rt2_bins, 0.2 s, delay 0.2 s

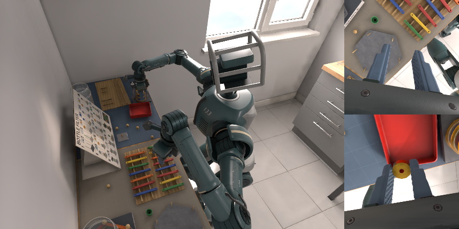R 458 -309 141, 1 1 -100, 24 -97 -1, 24. L 303 287 340, 13 -11 -98, -65 -76 0, 32. Base. Camera 296 734 979, -2 -72 -69, -100 2 2

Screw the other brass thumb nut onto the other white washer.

0 141 108 149 127 128 131 255 128 128 128 128 128 128 180 128 128 128
